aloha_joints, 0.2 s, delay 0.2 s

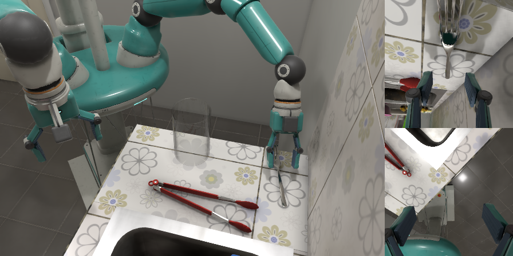R joints -9 42 52 -20 90 9, 590 -204 236, 0 0 -100, 0 -100 0, 96. L joints 10 56 55 4 42 -49, 733 252 55, 45 -28 -85, 53 85 0, 50. Torso joints 491. Camera 1067 -202 694, -62 35 -70, 50 86 -1
[0.171, 0.984, 0.969, 0.076, 0.729, -0.860, 0.52, -0.155, 0.725, 0.899, -0.345, 1.574, 0.164, 1.00, 0.491]

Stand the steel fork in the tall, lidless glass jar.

[0.244, 0.805, 1.301, 0.154, 0.576, -0.990, 0.52, -0.155, 0.727, 0.896, -0.345, 1.575, 0.163, 1.00, 0.491]
